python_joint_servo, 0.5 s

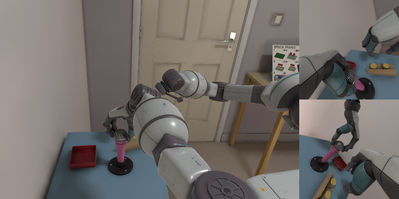R joints 73 55 -34 119 52 -61 9, 756 -231 166, 38 0 -92, 75 58 31, 39, tips 21 28 153, 33 88 155, 9 88 154. L joints 124 27 -91 98 66 -65 52, 795 -76 177, 0 -1 -100, -91 42 0, 49, tips 22 -22 153, 30 -92 154, 6 -92 154. Torso joints 411. Camera 648 692 781, 4 -87 -48, -99 -9 6
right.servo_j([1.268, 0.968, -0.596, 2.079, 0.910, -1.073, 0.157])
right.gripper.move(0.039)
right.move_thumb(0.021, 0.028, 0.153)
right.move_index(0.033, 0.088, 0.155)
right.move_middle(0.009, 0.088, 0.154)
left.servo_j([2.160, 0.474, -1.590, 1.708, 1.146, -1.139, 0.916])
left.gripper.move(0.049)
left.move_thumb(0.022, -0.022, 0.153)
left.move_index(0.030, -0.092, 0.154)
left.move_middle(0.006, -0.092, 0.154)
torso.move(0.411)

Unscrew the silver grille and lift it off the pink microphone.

right.servo_j([1.271, 0.967, -0.595, 2.077, 0.913, -1.074, 0.155])
right.move_thumb(0.022, 0.028, 0.153)
right.move_index(0.033, 0.087, 0.155)
right.move_middle(0.009, 0.087, 0.154)
left.servo_j([2.199, 0.251, -1.633, 1.577, 1.075, -1.750, 1.879])
left.gripper.move(0.034)
left.move_thumb(0.023, -0.036, 0.151)
left.move_index(0.030, -0.084, 0.153)
left.move_middle(0.006, -0.089, 0.153)
torso.move(0.410)
